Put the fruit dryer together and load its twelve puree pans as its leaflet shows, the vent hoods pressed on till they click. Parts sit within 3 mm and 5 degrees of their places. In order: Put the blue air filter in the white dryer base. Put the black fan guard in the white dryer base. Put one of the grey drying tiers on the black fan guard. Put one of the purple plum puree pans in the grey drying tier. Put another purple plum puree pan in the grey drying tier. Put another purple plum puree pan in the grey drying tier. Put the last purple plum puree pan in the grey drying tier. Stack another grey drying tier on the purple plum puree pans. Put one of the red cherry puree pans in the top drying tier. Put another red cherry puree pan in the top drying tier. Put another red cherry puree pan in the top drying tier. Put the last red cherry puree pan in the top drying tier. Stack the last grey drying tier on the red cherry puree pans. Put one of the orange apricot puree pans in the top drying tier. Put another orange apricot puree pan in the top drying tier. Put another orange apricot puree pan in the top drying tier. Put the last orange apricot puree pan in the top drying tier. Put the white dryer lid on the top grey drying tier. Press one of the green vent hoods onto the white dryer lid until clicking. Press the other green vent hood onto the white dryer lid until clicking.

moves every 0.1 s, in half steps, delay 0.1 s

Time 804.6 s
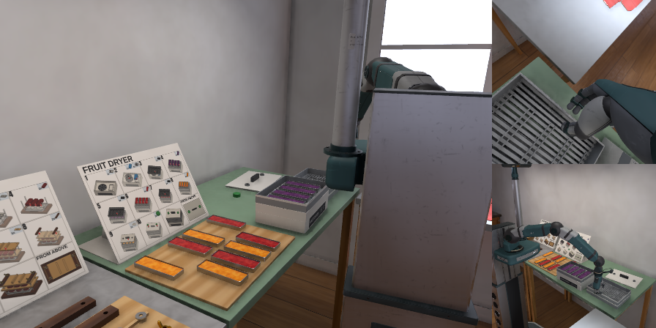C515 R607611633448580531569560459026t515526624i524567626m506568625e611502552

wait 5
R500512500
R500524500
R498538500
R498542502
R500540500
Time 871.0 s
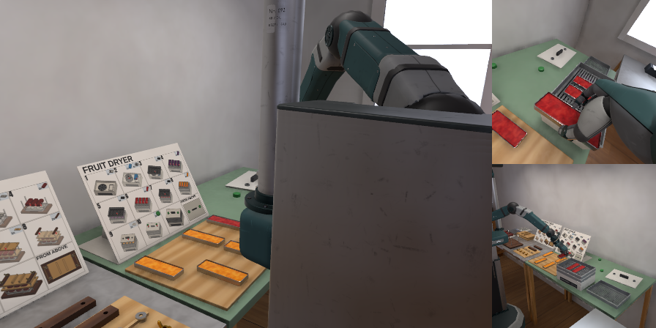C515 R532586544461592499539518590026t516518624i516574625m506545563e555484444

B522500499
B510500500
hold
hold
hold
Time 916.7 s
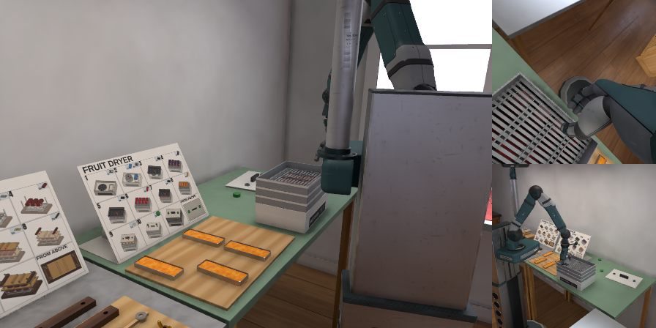C515 R572581561448583522572556459031t515523625i524572626m506566624e590448510

Rt501472497i495525497m500488461
Ri494514496m501496473
Rm501500488
Rt500497499i498503499m500499495
hold
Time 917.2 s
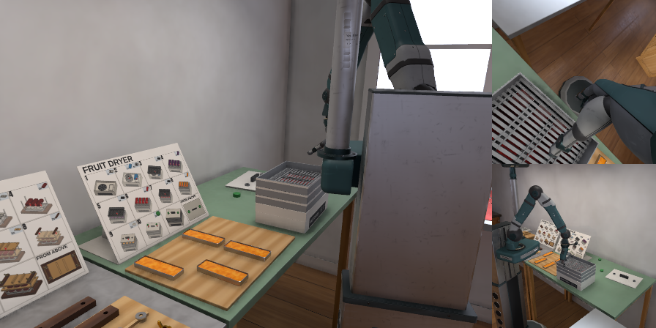C515 R572581561448583522572556459069t516489623i516602625m506544576e590448510

B498500499
B493500496
B486500492
B478500488
B470500484
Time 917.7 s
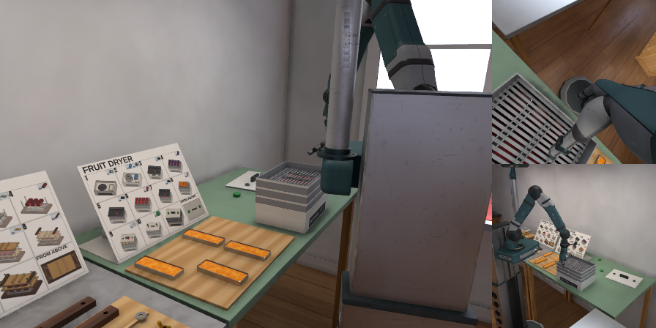C515 R572581559448583522572556458071t516488623i516605624m506544574e590448508

R498500498 B463501480
R500500498 B456501476
B450501474
B444501471
B439502467
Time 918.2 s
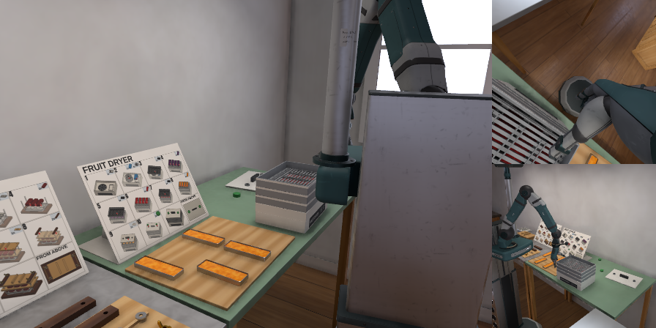C515 R575581542450583526568556453071t516488623i516605624m506544574e589448489

B434502464
B431502463
B427503462
B425503460
B423503460
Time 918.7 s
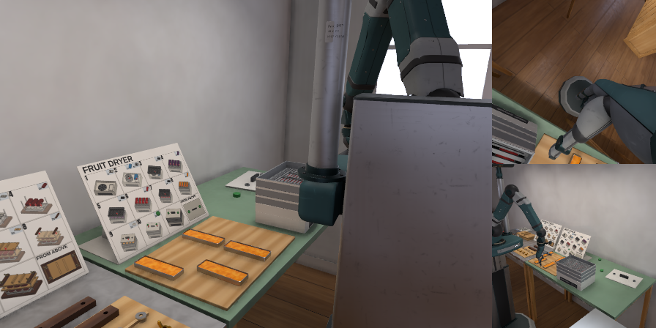C515 R576581512454583532562556445071t516488623i516605624m506544574e583448458

B424503461
B424503460
B424503461
B426503462
B429503463
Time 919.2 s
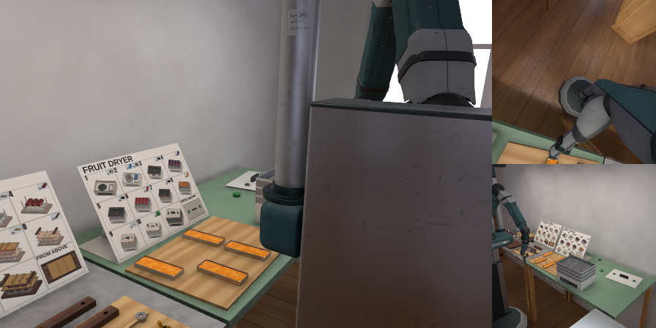C515 R573581480459583538554556438071t516488623i516605624m506544574e572448423

B433502465
B437502468
B442502470
B448502472
B454501476
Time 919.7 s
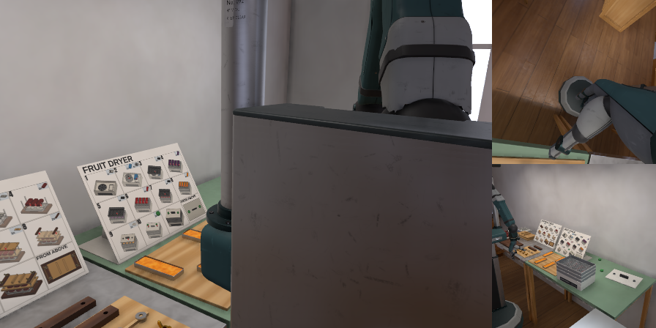C515 R565581448464583544545556431071t516488623i516605624m506544574e558448395

B461501480
B467501484
R500500502 B475501487
B483501492
B491500495
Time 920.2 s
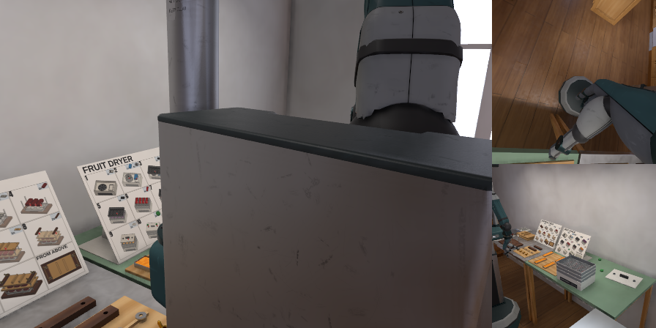C515 R559581432467583546540556428071t516488623i516605624m506544574e549448379

hold
hold
hold
hold
hold
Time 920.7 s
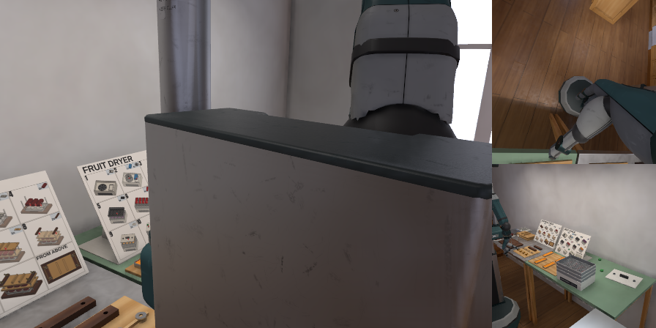C515 R559581430468583546540556427071t516488623i516605624m506544574e547448377

R497504508502494500500t500510501i500495501 B500500500
R494510518506486499500t500516501i500488501
R491518533512476497500t500515501i500487501
R486524545516466496500t499512500i499491499
R478530558519456494500t499506500i499490499
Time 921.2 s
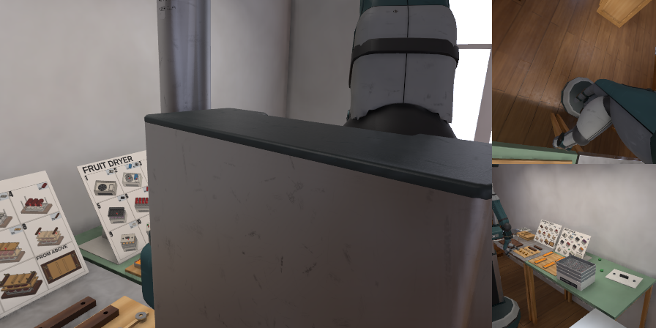C515 R557583434464581546546559434051t516502624i516593626m506544574e547449380

R473534568523450492500t500507500i500490500
R467538573525444490500t500506500i500494500
R463540573525442488500t500502500
R459538572525444486500t500506500i500494500m500500498
R457538572525444486500t500501500i500497500m501500500
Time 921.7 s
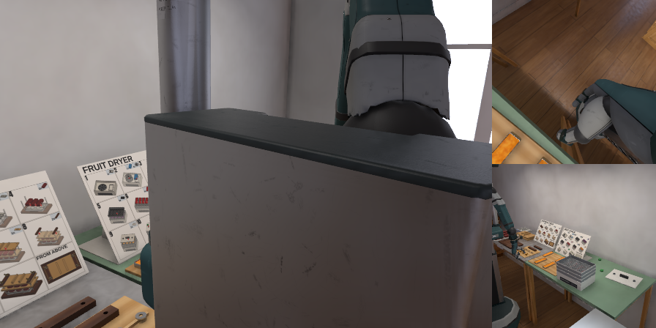C515 R549592450449576541572563473036t515512624i515582625m506544574e546457391

R453538572526444484500t501506500i501492500m500500499
R449538571526444482500t500499500i500502500m500500501
R445538571526444480500
R441536569526446480500
R437536568526446478500
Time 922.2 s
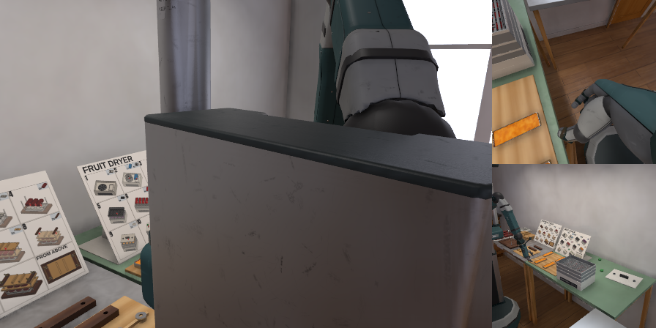C515 R537602468442576530582552524032t515514624i515579625m506543574e541469403

R435536566526448476500
R434538564528448477500
R430536562529448475500
R428534555527452474500
R433530550524458476500
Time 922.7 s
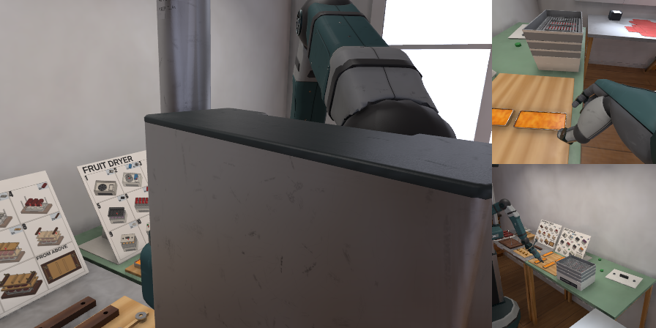C515 R520611484446582521567526569034t515513624i515580625m506544574e533483412

R442526541522466480500
R453522534520472484500
R466516523515480487500
R475510514509486493500
R487504507504494496500
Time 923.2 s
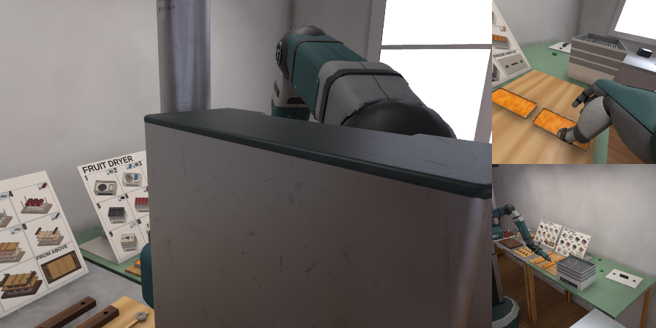C515 R507618494454587521546503589034t515513624i515580625m506544574e526495416

hold
hold
hold
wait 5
R500510500
R500524500
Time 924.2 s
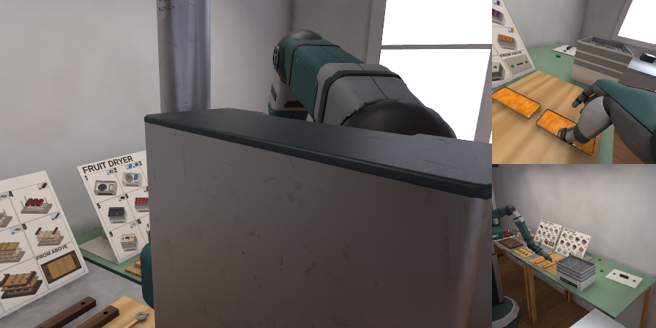C515 R505619495455587521543500590034t515513624i515580625m506544574e525496416

R500536500
R500542500
R500538500
R500532500
R500522498
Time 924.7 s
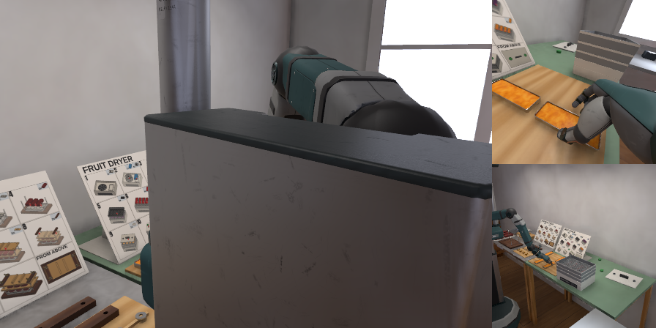C515 R505627495455587521543500590034t515513624i515580625m506544574e524504418

R500514498
R502508500
hold
hold
hold
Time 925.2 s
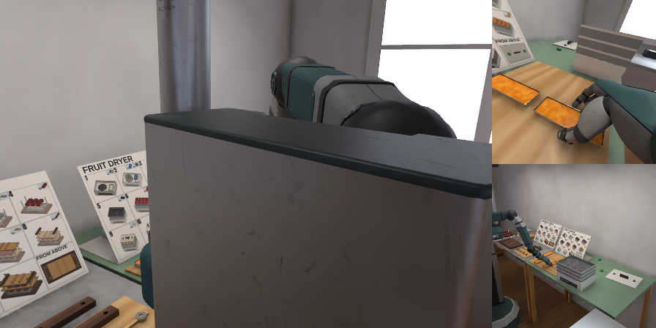C515 R505631495455587521543500590034t515513624i515580625m506544574e524507419

Rt500505500i500495500
hold
Rt500505500i500495500
Rt500499500i500495500
Rt500500499i500499500
Rt501507499i501494499m500500499
Rt501515498i501488498m500500497
Rt501518497i501484497
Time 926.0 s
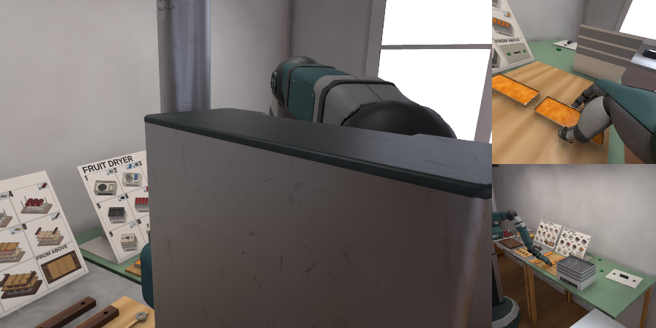C515 R505631495455587521543500590028t515516624i515575625m506544574e524507419

Ri502484497m500500497
Rt501518497i502483497m500500497
Rm500500497
Rm500500497
Ri502483496m500500497
R500492500
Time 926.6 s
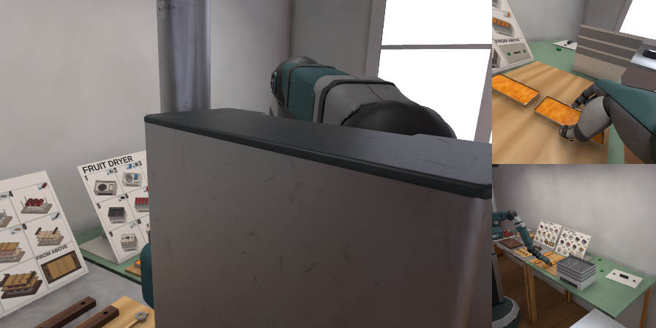C515 R505631495455587521543500590025t515519624i515574625m506544569e524507419

R500482500m500500497
R500462500
R500442502
R499418508496502502500m500501498
R501400514492504501500
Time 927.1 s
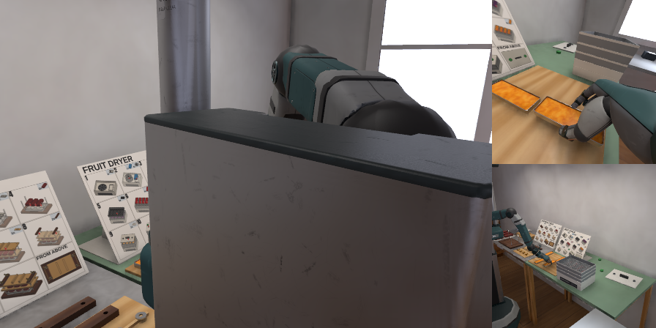C515 R506624495455587521543500590025t515519624i516574625m506544564e525501418

R500388520488504503500
R500386522486506503500
R500388524486506503500
R502394522488504503500
R502406520490504501500
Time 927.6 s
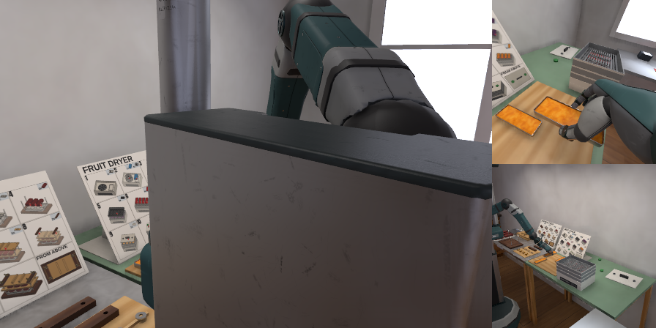C515 R505597500454588515547510588026t515519624i516574625m506545563e526481410

R500424516490504501500
R501442512492502501500
R499460508496502502500
R500476504
R500490502498500500500
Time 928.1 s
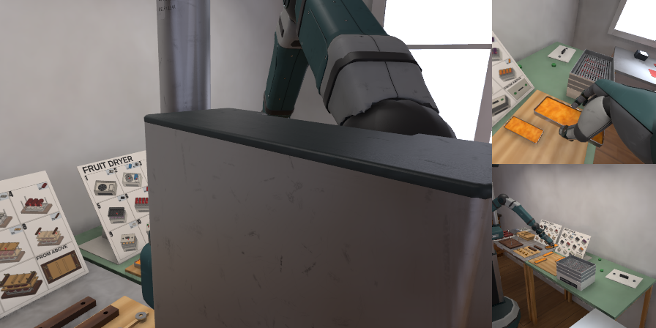C515 R506579503453588510549517585026t515519624i516574625m506545563e527472405

Rt503518496
hold
hold
hold
hold
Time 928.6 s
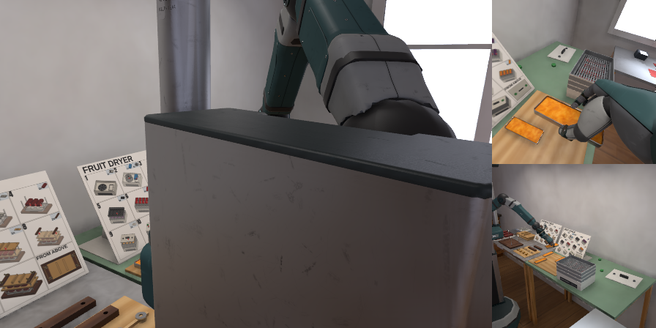C515 R506578503453588509549517585025t516519624i516574625m506545563e527472405

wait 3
B503500501
B511500502
B524500503
B537500505
B548500506
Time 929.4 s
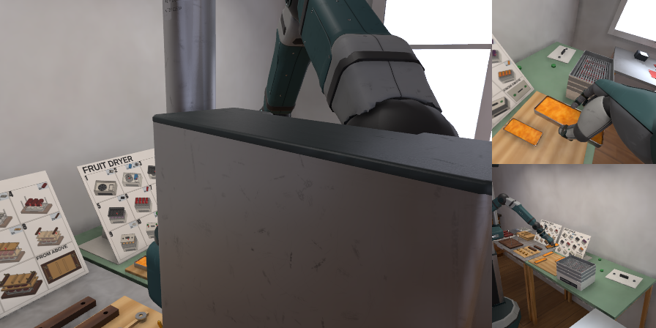C515 R507578506454588509549517585025t516519624i516574625m506545563e530472408

B556500508
B562501509
B567501511
B569501509
Rt501517497 B567500508
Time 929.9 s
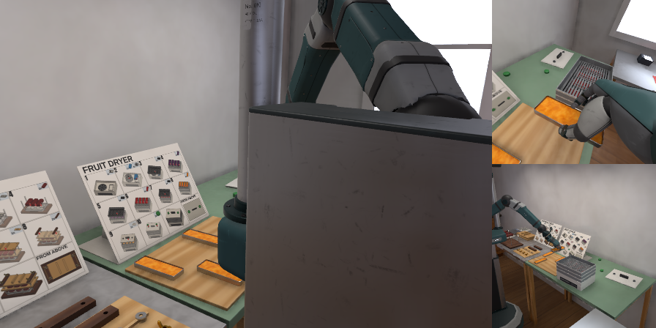C515 R522578526453588507546517587025t516519624i516574625m506545563e548472428

B563500508
B556500509
B548500508
B536500506
B524500504
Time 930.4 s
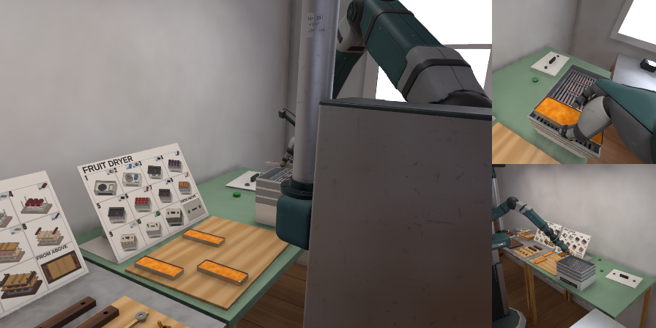C515 R539578548453588506544518588026t516519624i516574625m506545563e566472450

B511500502
hold
hold
hold
hold
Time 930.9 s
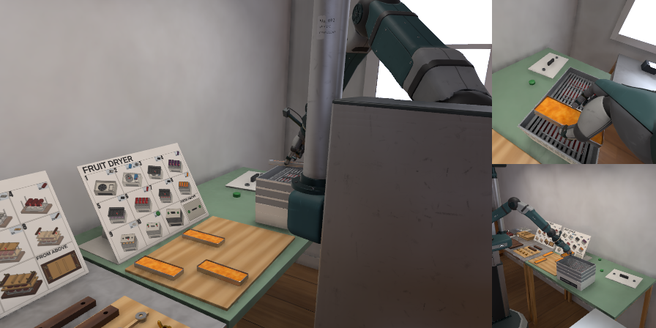C515 R541578552453588506543517588026t516519624i516574625m506545563e570472455

hold
hold
R496508498
R492518497502500502500
R488524495
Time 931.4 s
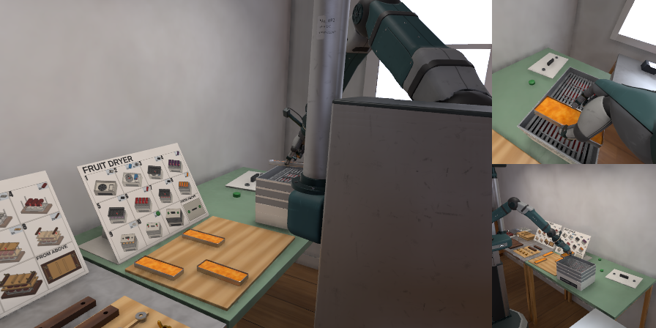C515 R541579552453588506543517588026t516519624i516574625m506545563e570472455

R488522495502500502500
hold
R498504498
hold
hold
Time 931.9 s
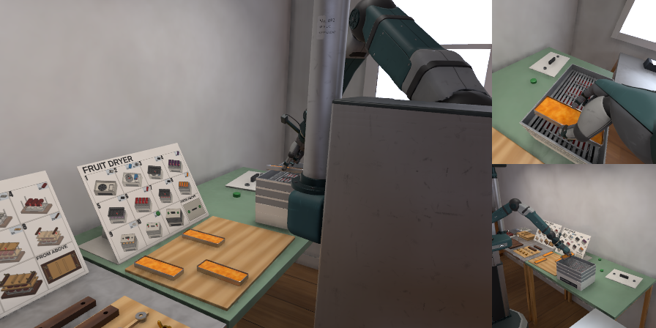C515 R539583551452587507543517589026t516519624i516574625m506545563e569474456

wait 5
R500506500
R500516500
R500528500
R500534500
R502536500
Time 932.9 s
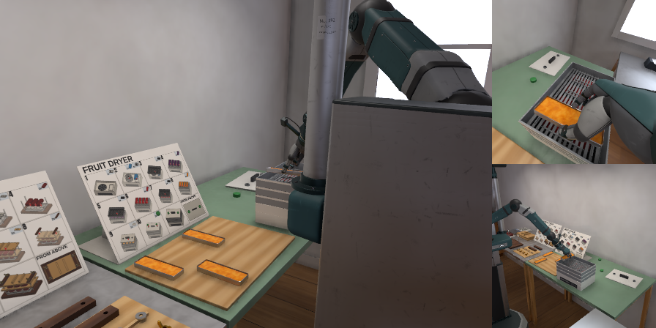C515 R539586551452587507543517589026t516519624i516574625m506545563e568476458

R502532500
R502526500
R500520500
R500516498
R500510500
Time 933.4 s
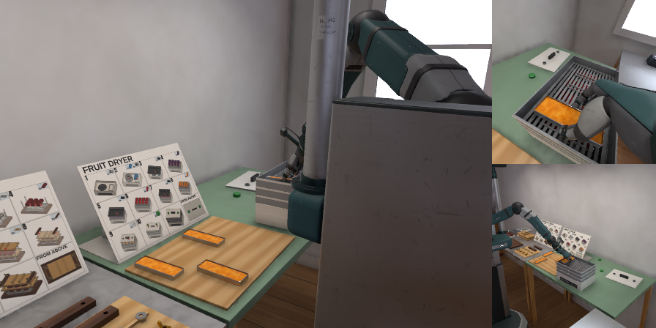C515 R539594552452587507543517589026t516519624i516574625m506545563e568481460

R500504500
hold
hold
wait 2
Rt500509499i500491499
Rt499500500i500499500
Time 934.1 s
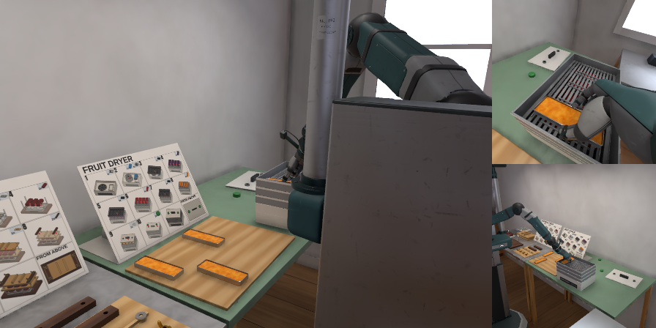C515 R539595552452587507543517589026t516519624i516574625m506545563e568482461

Rt500498500i500502500
Rt501496500i501504500
Rt501495500i501506500m500499503
Rt500496500i500505500m500500506
Rm500500506
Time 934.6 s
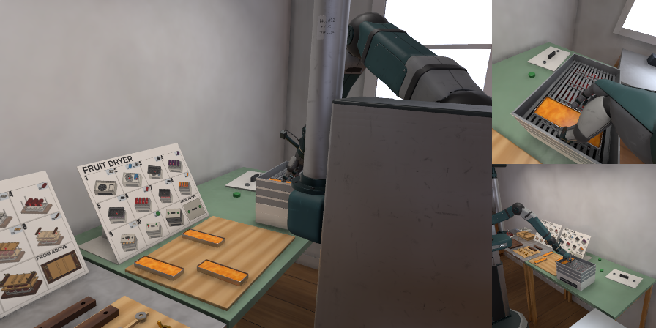C515 R539595552452587507543517589031t516515625i516577625m506545563e568482461

Ri499501500m500500506
R502496500m500499505
R502486500t499500500m500499504
R500470500m500500503
R500452498t500501500
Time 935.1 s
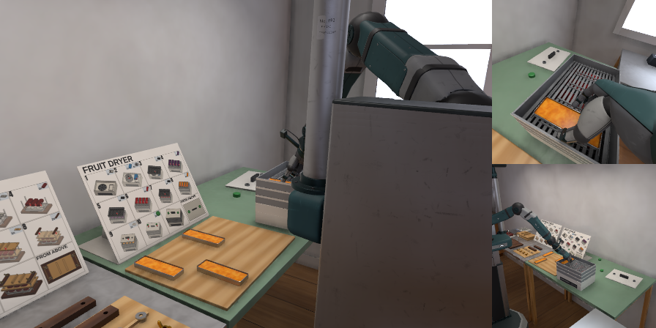C515 R539594552452587507543517589035t515512625i515581626m506543573e568482461

R500444498
R500444498
R500454500
R500466500
R500480500
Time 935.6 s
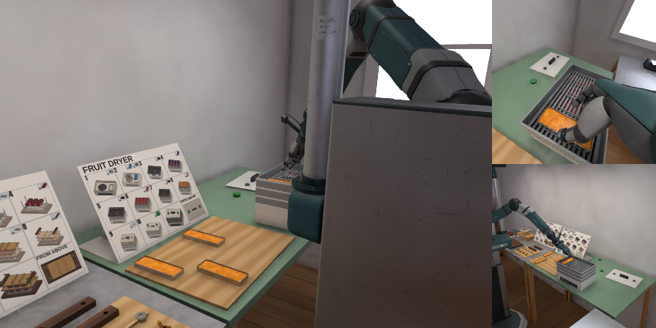C515 R539582551452587507543517589034t515513625i515581626m506544574e569474456

hold
hold
hold
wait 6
R500506498504500500500t500503500i500497500
R500514498508502503500t501508499i501492499m500500498
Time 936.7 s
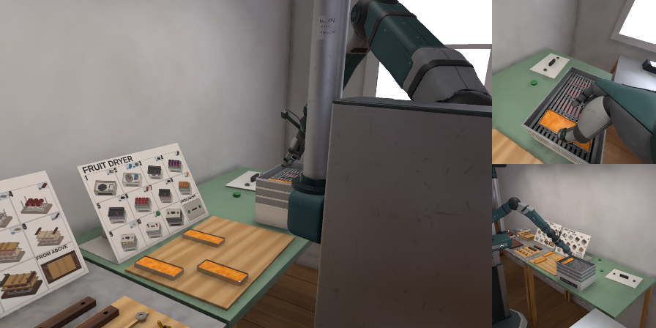C515 R539579552452587507543517589034t515513625i515581626m506544574e569472455

R500524496512502505500t500503500i500497500m500500499
R500530496514504505500t500498500i500502500m500500501
R500528496514502505500m500500501
R502520498510502503500
hold
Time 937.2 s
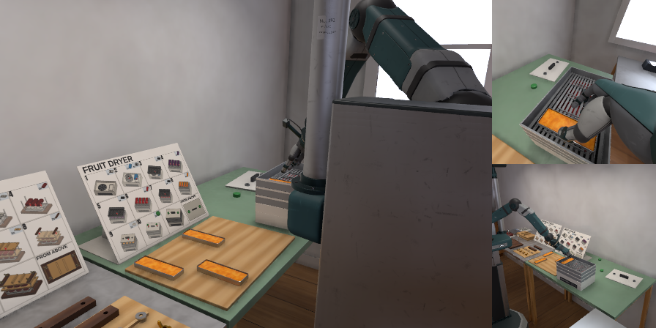C515 R539585551449584516544510589031t515515624i515579625m506544574e569475457

hold
R500500500
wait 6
R500510500
R500520500502500502500
R500530500
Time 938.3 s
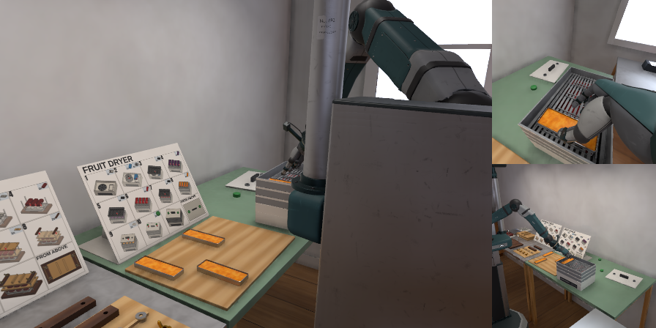C515 R539586551448584518545509589033t515514624i515579625m506544574e568476457

R500534500
R500532500500500500500
R500526500
R500520498
R502514500
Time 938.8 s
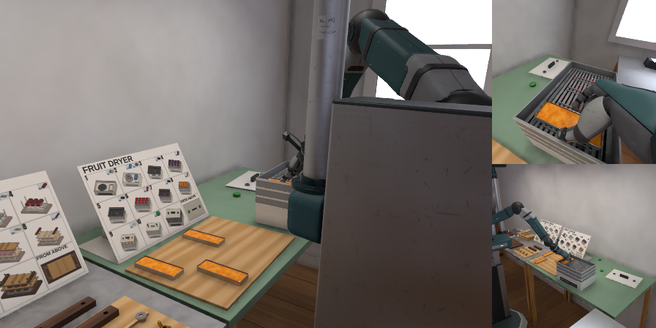C515 R539594551448583518545508589033t515514624i515579625m506544574e568481460

hold
hold
hold
Rt500501500i500495500
hold
Ri500495500
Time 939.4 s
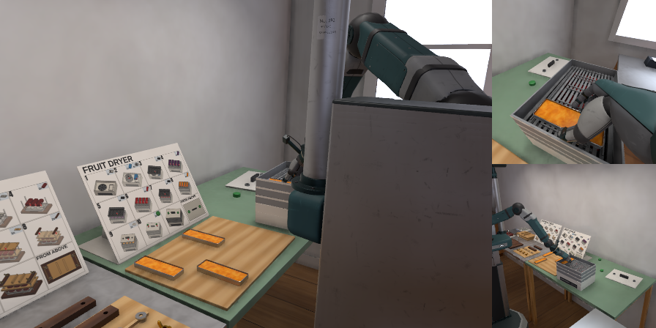C515 R539596551448583518545508589031t516514624i515578625m506544574e568482461

Ri500495500
R500500500i500495500
Ri500499500
Rt499506499i500496499m500500499
Rt500511499i501492498m500500497
Rt500513499i501489498
Rm500500497
